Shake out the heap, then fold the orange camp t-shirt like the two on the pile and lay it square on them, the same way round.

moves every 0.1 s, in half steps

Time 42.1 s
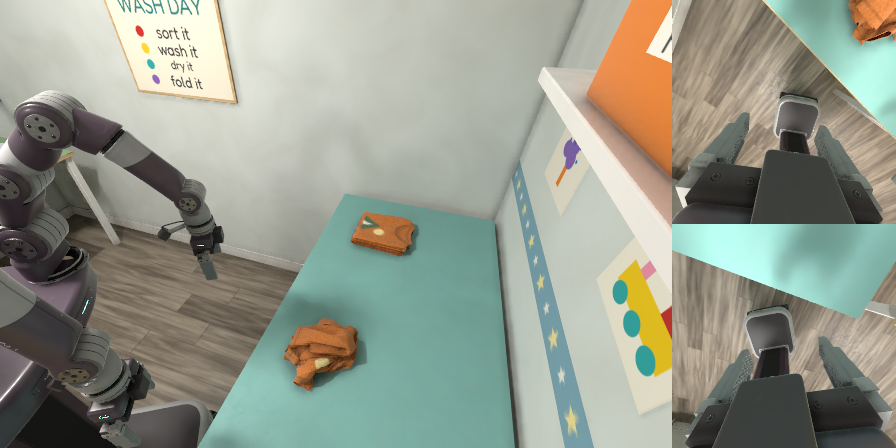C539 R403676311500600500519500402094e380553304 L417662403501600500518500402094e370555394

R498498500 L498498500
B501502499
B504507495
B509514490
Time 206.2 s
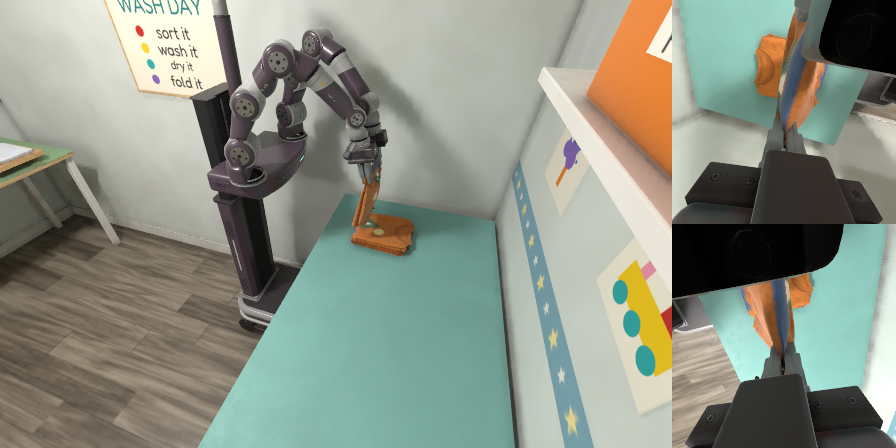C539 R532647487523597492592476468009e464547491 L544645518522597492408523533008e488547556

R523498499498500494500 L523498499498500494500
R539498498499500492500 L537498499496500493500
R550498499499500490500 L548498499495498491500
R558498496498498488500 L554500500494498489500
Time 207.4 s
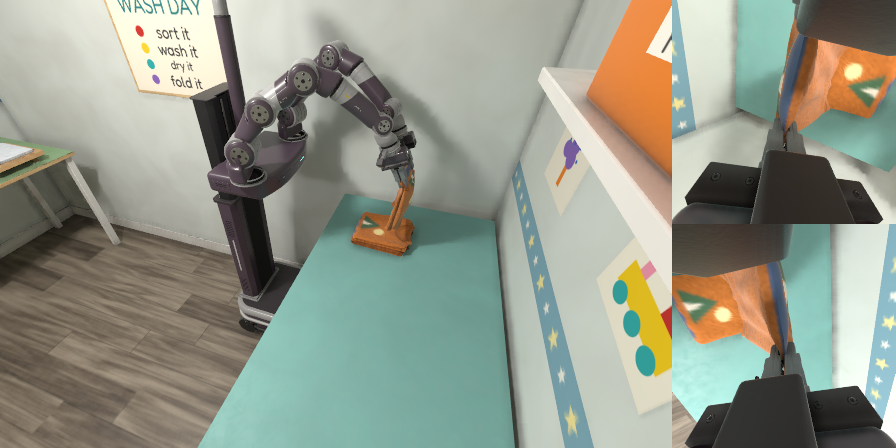C539 R565648483542590490585457471009e481559490 L577646514540590484414543528008e502557553

R555508481498500488500 L555510481494500489500
R555514481498500486500 L555514481494500489500
R555518481498500486500 L555518481494500489500
R551520482498500488500 L551518482494500489500
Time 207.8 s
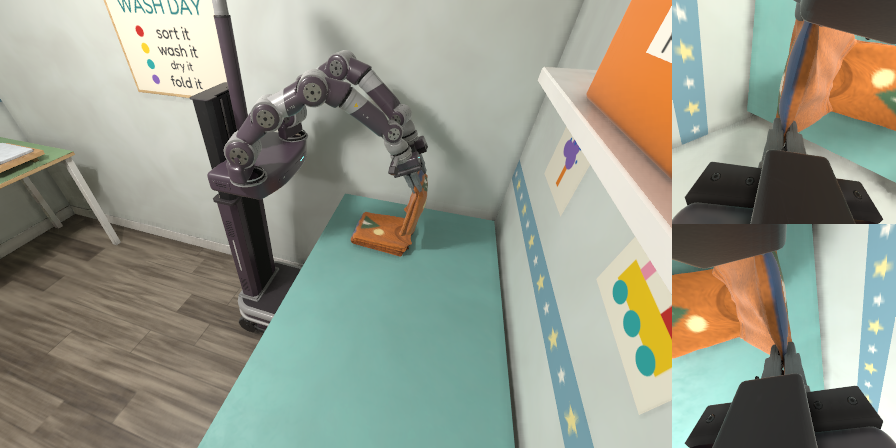C539 R577651479549586489582450471009e487567488 L589650510546587481417550527008e509565550

R545518484499500490500 L545518484494500489500
R536516487499500492500 L536514487495500491500
R524510490499500492500 L524510490496500493500
R511504494 L511504496
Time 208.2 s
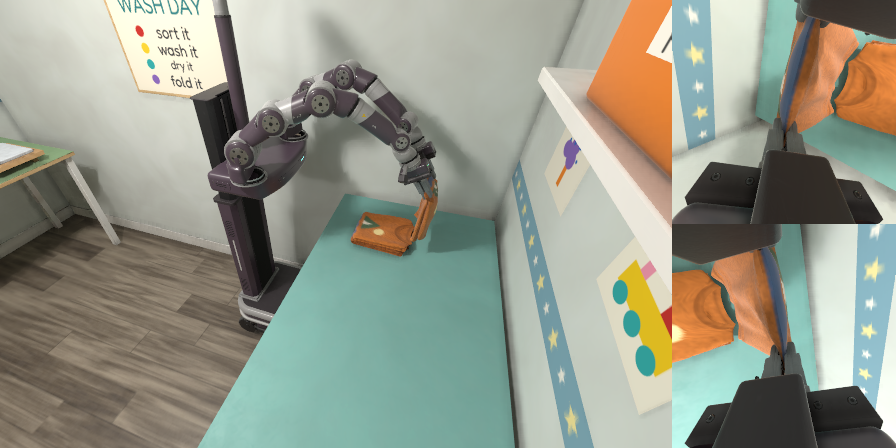C539 R585655476554584489579446472008e492573487 L597653507551584478420555525008e514571548

hold
R498496501 L498498501
hold
hold
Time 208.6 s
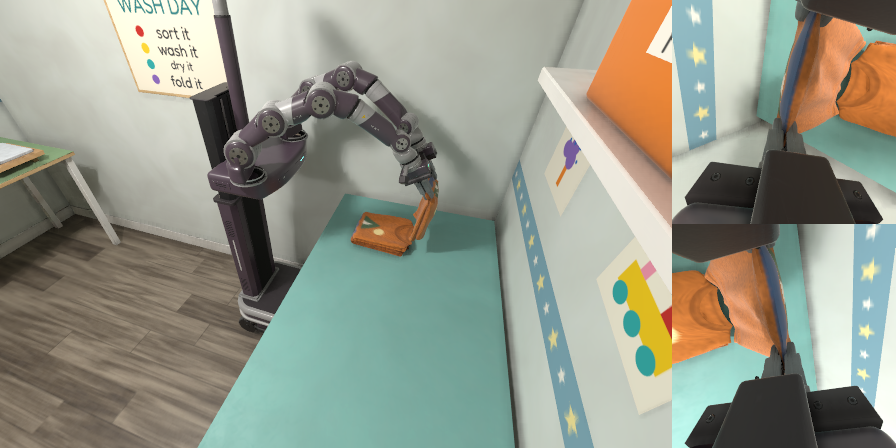C539 R586655476554583489578445472008e493574487 L598654507551583478421556525008e514572548

hold
hold
hold
hold
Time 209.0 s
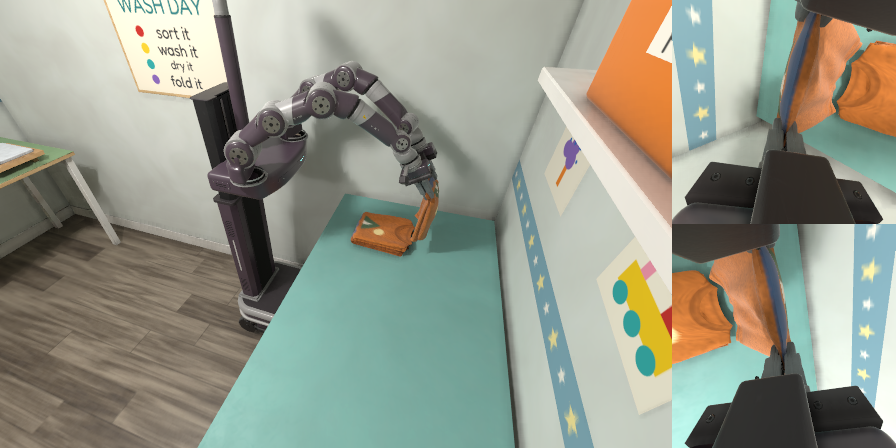C539 R586655476554583489578445472008e493574487 L598654507551583478421555525008e514572548

hold
hold
hold
hold
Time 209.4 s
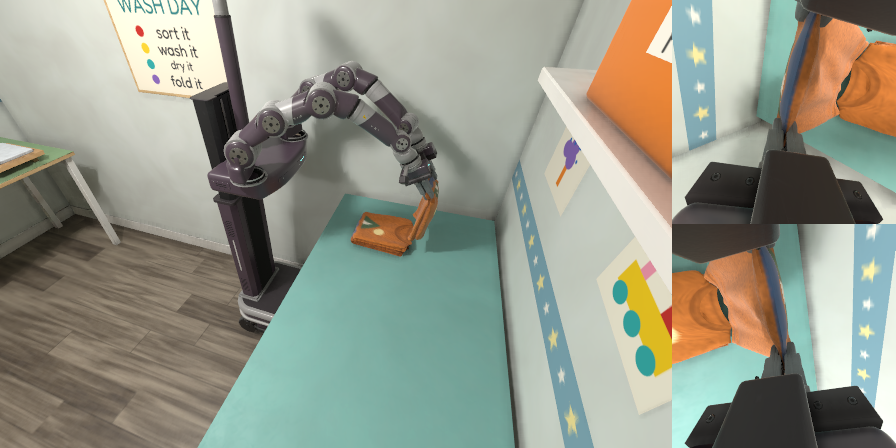C539 R586655476554583489578445472008e493574487 L598654507551583478421555525008e514572548

hold
hold
hold
hold
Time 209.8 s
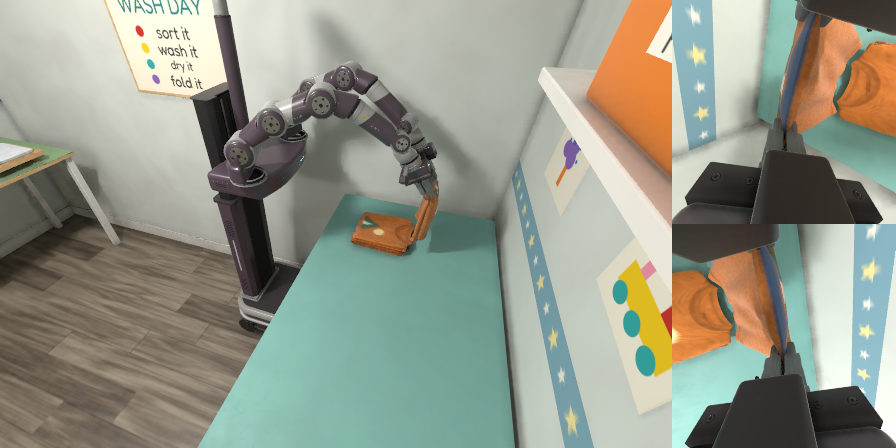C539 R586655476554583489578445472008e493574487 L598654507551583478421555525008e514572548

hold
hold
hold
hold
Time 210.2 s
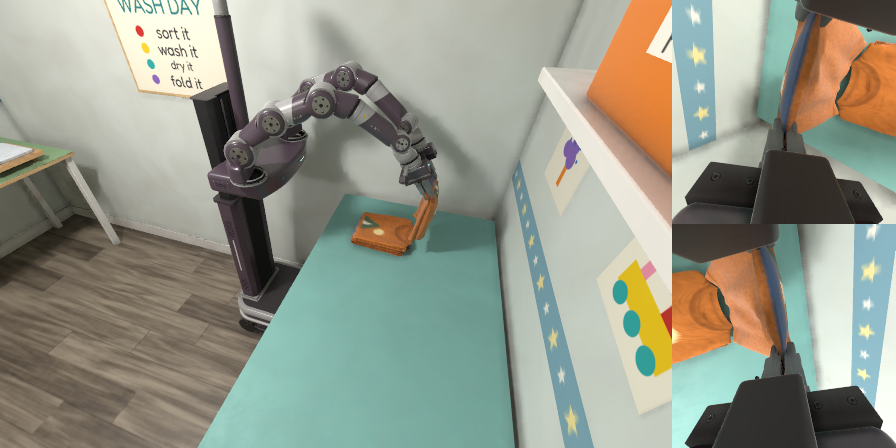C539 R586655476554583489578445472008e493574487 L598654507551583478421555525008e514572548

hold
hold
hold
R498510501 L498510501
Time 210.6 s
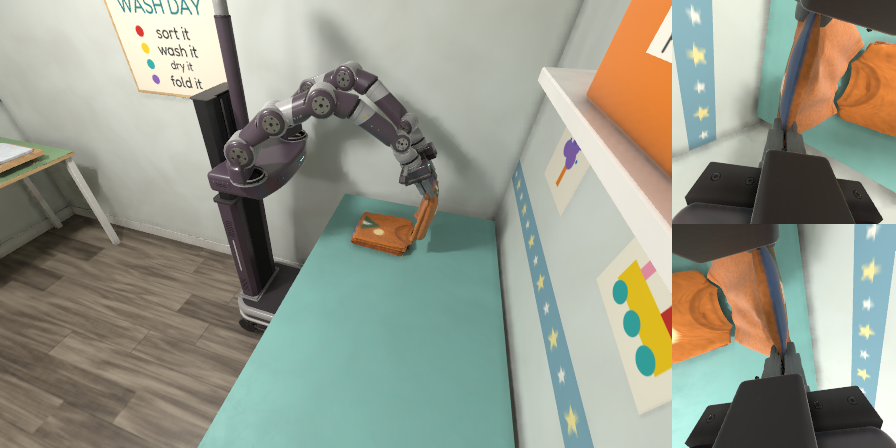C539 R586655476554583489578445472008e493574487 L598654507551583478421555525008e514572548

R498524501501500502500 L498524501500500500500
R498538501 L496538501501500502500
R496542501503498503500 L497542503501500504500
R492536502503498503500 L493536504501500504500
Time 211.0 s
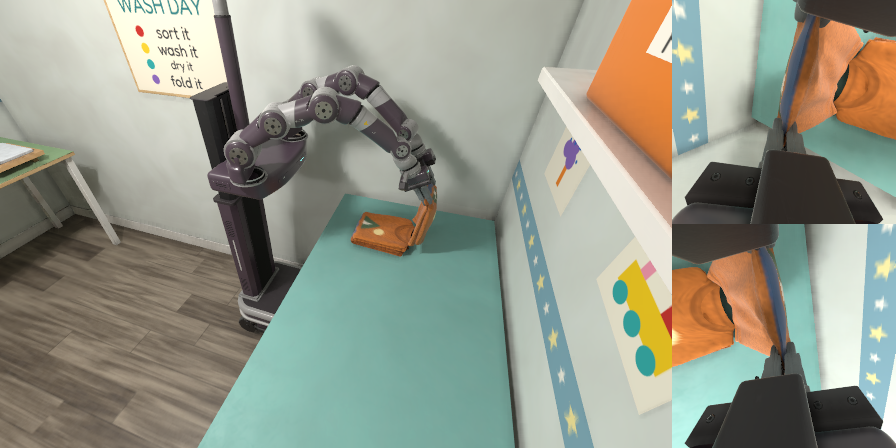C539 R586661476553584489579446471008e495578486 L598660507550584478420554525008e516576547

R487524504504498505500 L487524504501500504500
R468514510504500505500 L468514510502500506500
R450508516504500507500 L450506516501500508500
R442504521504498507500 L442504521501500508500
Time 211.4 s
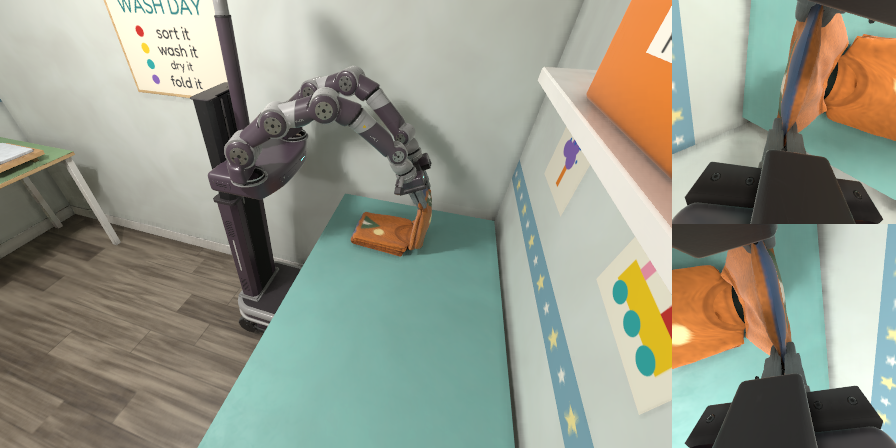C539 R580667478549587492582451470008e494577486 L592665509546586479417550526008e515575548

R440506521506498506500 L440506521501502508500
R445510518 L443510518
R449514516503500503500 L449512516
R450516516503500501500 L452516515499500503500
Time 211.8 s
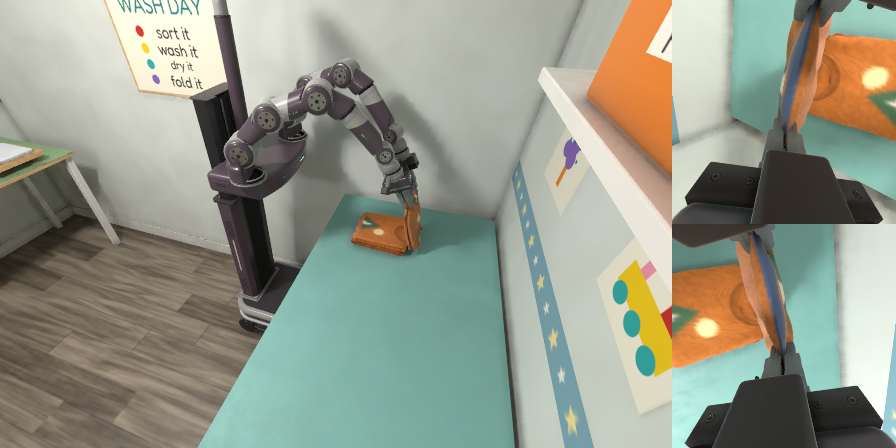C539 R569669481547588495583454470008e489571487 L581667513543588479416547526008e511569549

R451518518504498501500 L450516516
R451520518 L450518516498500501500
R452520515 L452520515498500501500
R452522515502500499500 L454522515
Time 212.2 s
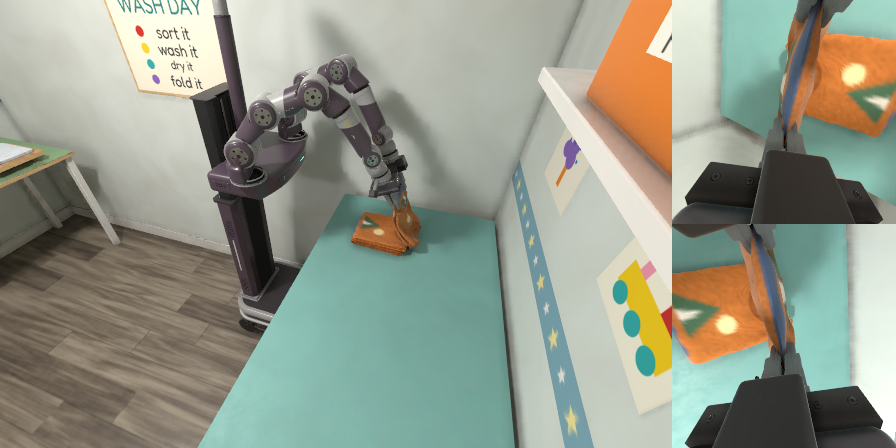C539 R559673485547588497584454470008e486569488 L571672516542588478415547526008e508567550

R457524516504500499500 L456522514498500501500
R461524515503500497500 L460524513497500497500
R462526514502500493500 L461526510496500495500
R462528514501500491500 L459528511496500493500
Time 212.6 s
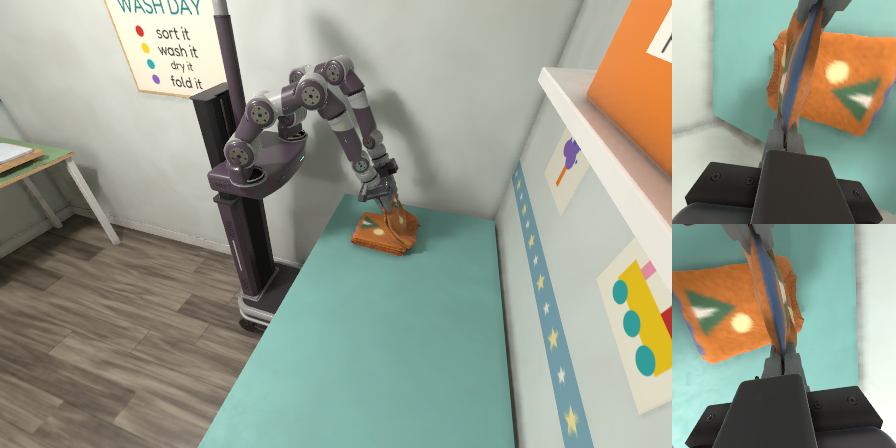C539 R551678487549587499582453469008e485569489 L563677518543587475416549525008e506568552

R462530512501500491500 L460530513496500493500
R464532511501500491500 L464532513496500493500
R464534511501498491500 L464536513496500493500
R466536511501498491500 L466536513495500491500
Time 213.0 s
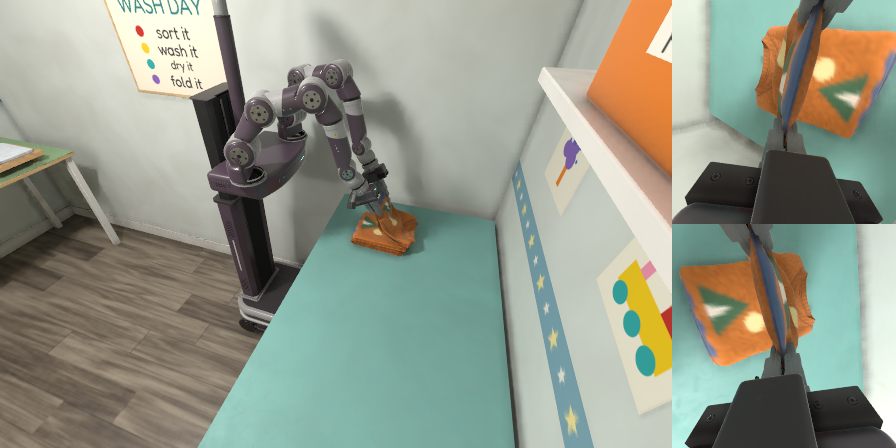C539 R545684489554584500580449468008e486572490 L557683521547584473418553523008e505572551

R466536513501500491500 L464536511493500492500
R466536513499502490500 L466534511495500491500
R468536510496502489500 L468534510496500489500
R469538510494502487500 L471536509498500488500
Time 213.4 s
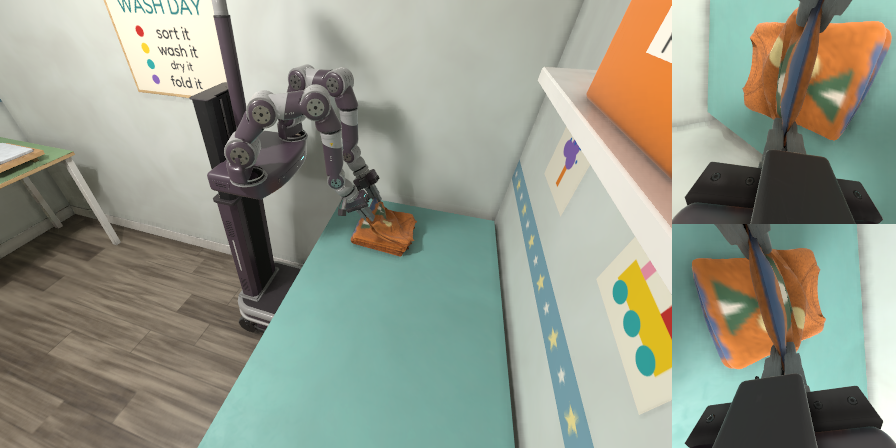C539 R537693492560580499576442469008e488579492 L549692523553579470422559521008e506578548

R471538509494502487500 L471538509498498486500
R472538511494502487500 L471538509498498486500
R471538509492502488500 L470538512498498486500
R471538509493502490500e517552526 L472536511498498488500
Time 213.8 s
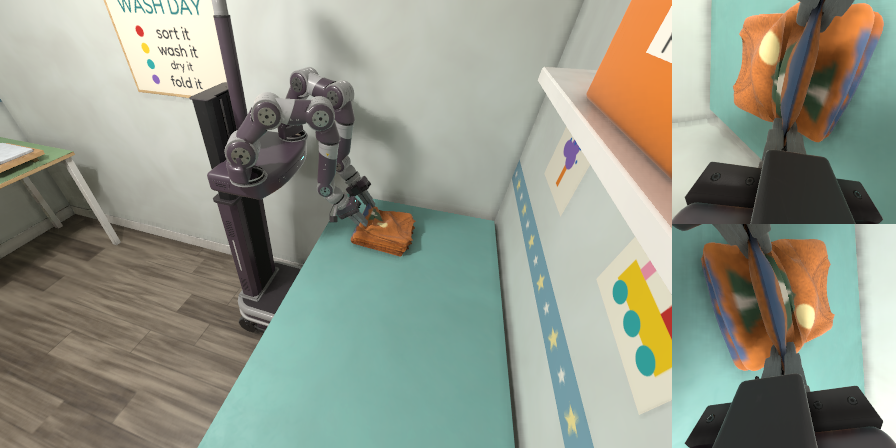C539 R532701494567574494570435471008e490589497 L543700525560574469428567520008e506589544

R473534508493502492500 L474532510499498490500
R477528507496502493500 L479526507499500492500
R483520505 L483520505500500494500
R489510504499500496500 L489512504
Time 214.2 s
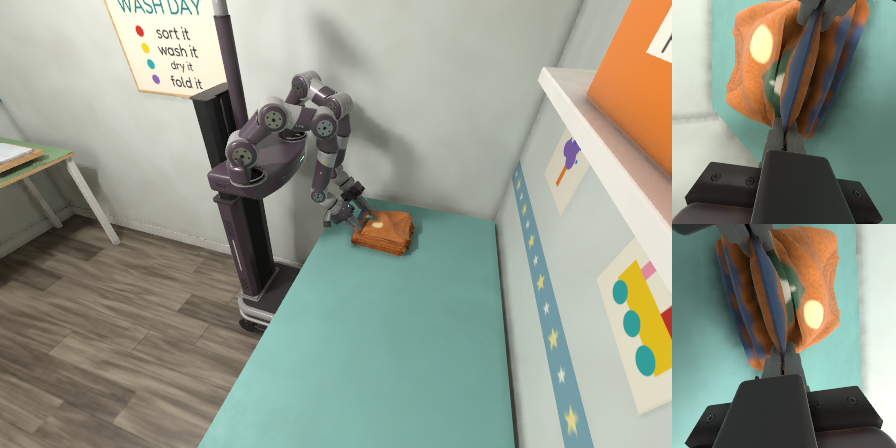C539 R527707495570571491566431472008e492597502 L539706527565570469432571519008e505597541

hold
hold
hold
R494500502501502502500 L494500502498500501500
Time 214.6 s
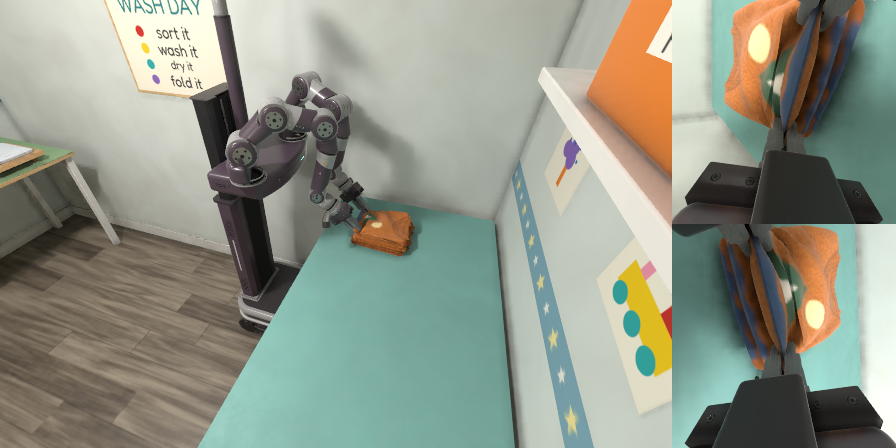C539 R527708496571570491566430473008e492599502 L539707527565570469432571519008e505598541

R492502502 L490502503
R490504503 L489502504
R490504503501500502515 L489502504501500502514
R494500502501500502509 L492500502501500502510
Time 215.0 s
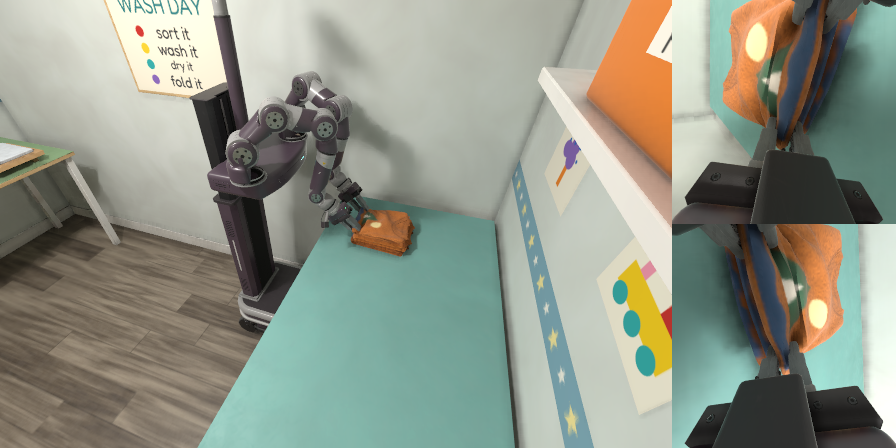C539 R525709496570571490567431472024e492599503 L537708527564570469432571518022e505599541

R500496500500500500511 L500494500500500500506
R504492499 L504492499
R504492499 L504492499
R494494502 L496494501
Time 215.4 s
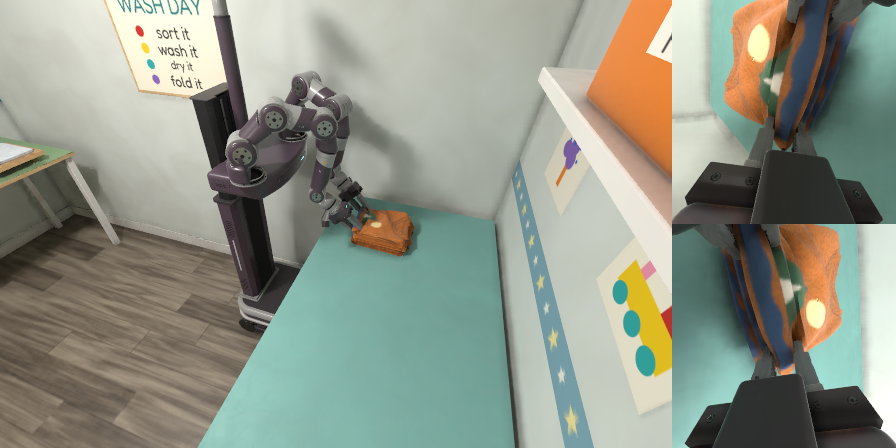C539 R526708496570571490566431472028e492598503 L538707527564570469432571518028e505598541

R484494503 L487494504
R475494508 L475492506
R469490510500500500504 L469490510500500500504
R467480508 L469482514
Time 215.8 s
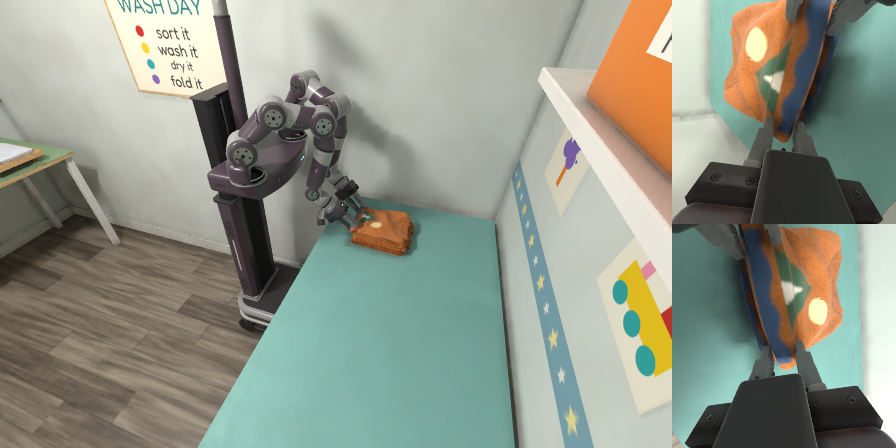C539 R522707497570571490566431472032e491597505 L533706529564570469432571518029e503597540

R469468501500500500508 L476468516500500500510
R474452491 L484450522
R479436479500500500510 L496436528500500500510
R485422465 L509422535
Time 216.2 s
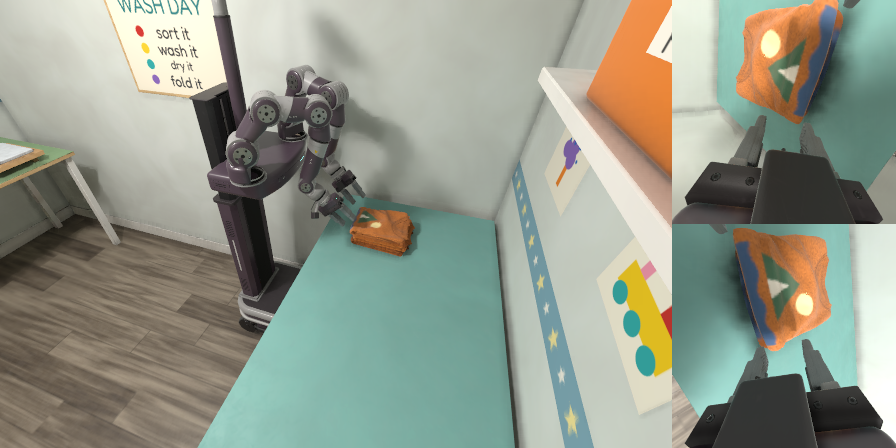C539 R516697496570571490567431472050e487588504 L530696533564570469432571519049e501587544

R492416454500500500510 L519416540500500500510
R496418449 L525420540
R497426451499500498506 L527428540499500498506
R499442458 L523442533
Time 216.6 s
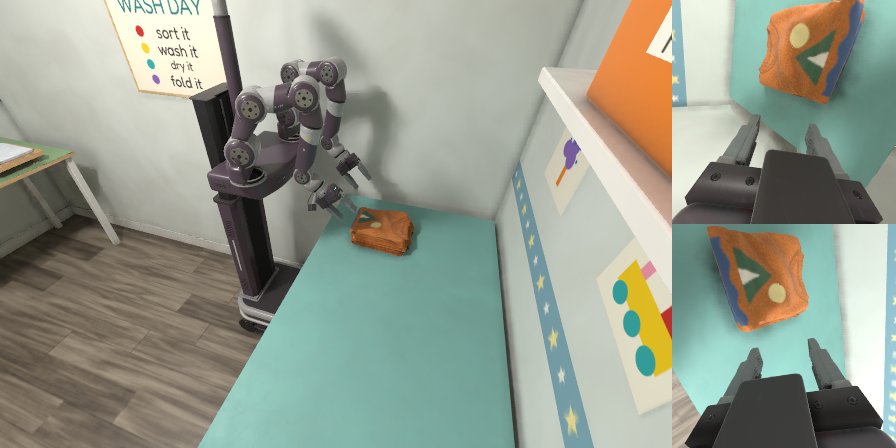C539 R515679485570571491566431472066e480571492 L535678542564570468432571518065e500571558

R499460469 L517460526
R499480484498500501500 L509480514
R500492494
hold
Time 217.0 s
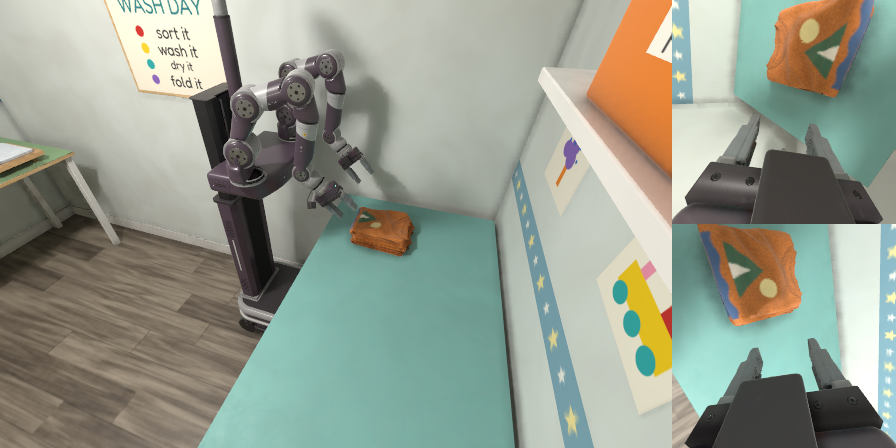C539 R515676482570571491567431472066e476566487 L537675545564570469432571519065e498565564

hold
R495486497500500500505 L496486499500500500505
R494472494500500500514 L496474499500500500514
R491458490 L496458501
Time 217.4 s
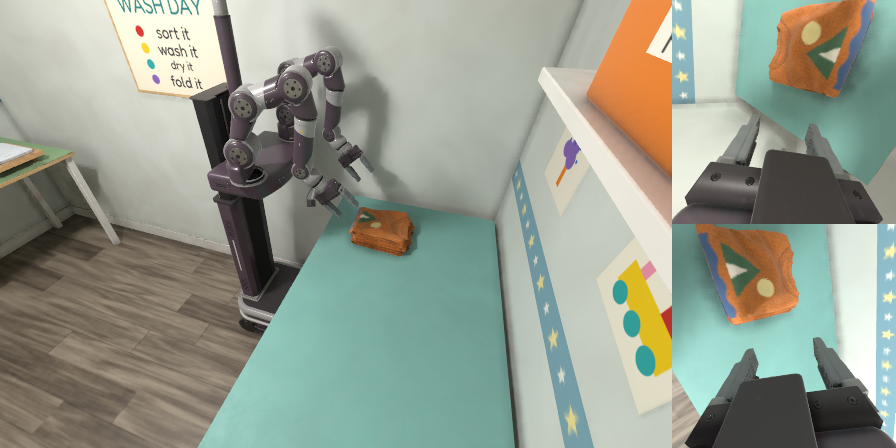C539 R515673481570571491567431472080e474563487 L537672545564570469432571519065e496563564

R488450489500500500509 L494450502500500500524
R489444487 L494444502
R491446486500500500505 L496446501500500500515
R492454488e443462499 L498454501
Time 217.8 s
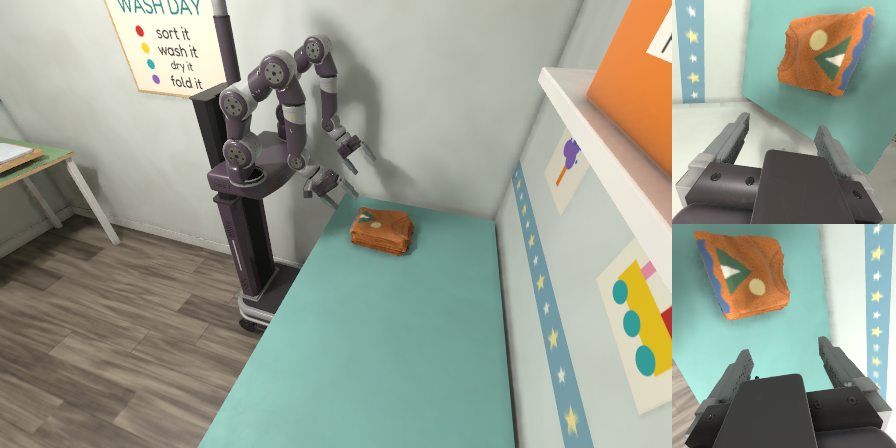C539 R513661479570571491567431472094e463553486 L536660545564570469432571519094e487553568

R493466492e448474502 L498466501
R497482497e470488503 L498482501
Re490496501
R500498500
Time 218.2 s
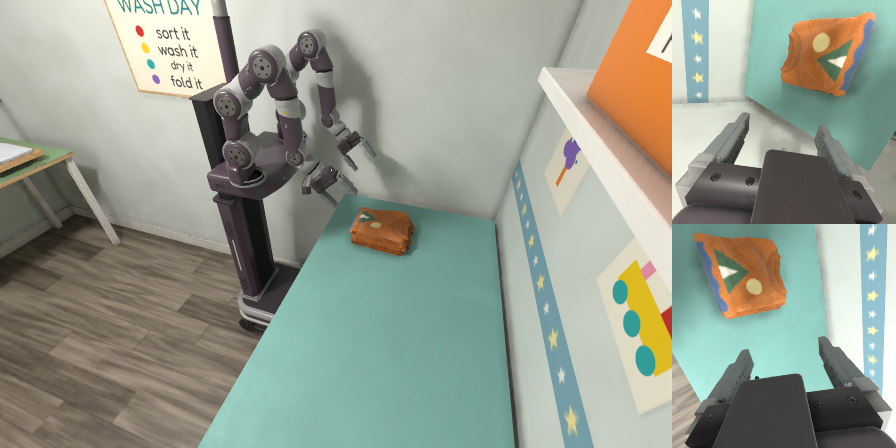C539 R512658478570571491567431472094e456550486 L536657545564570469432571519094e482550570

hold
hold
hold
hold
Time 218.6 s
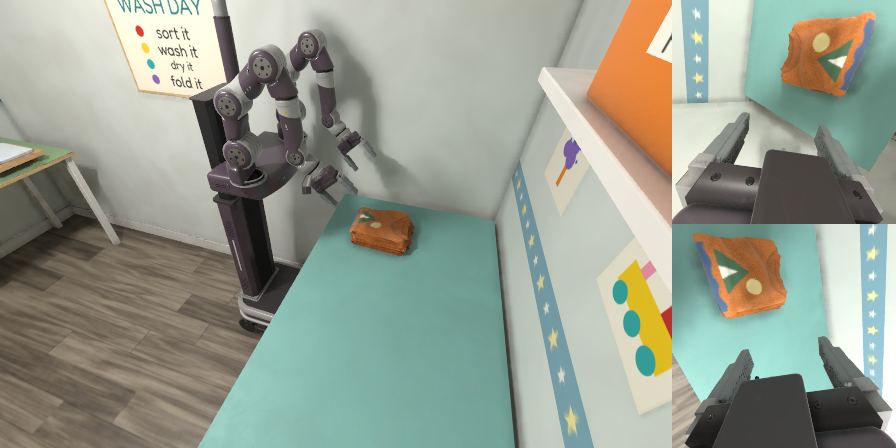C539 R512658478570571491567431472094e456549486 L536657545564570469432571518094e482550570

hold
hold
hold
hold
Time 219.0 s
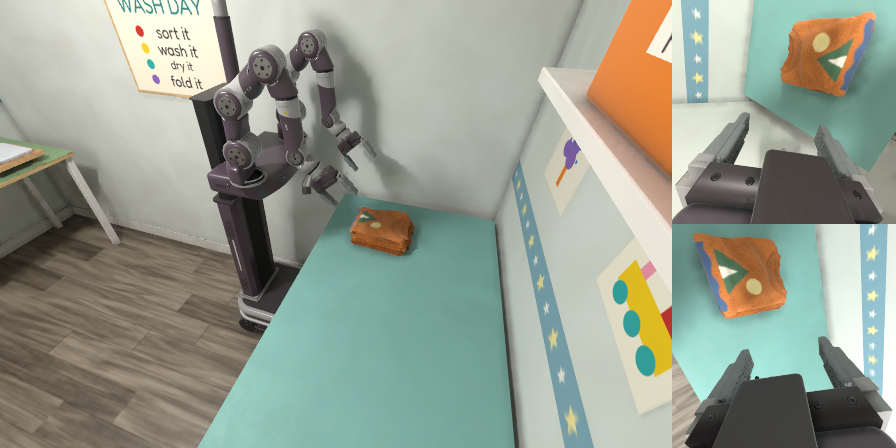C539 R512658478570571491567431472094e456549486 L536657545564570469432571518094e482550570

done
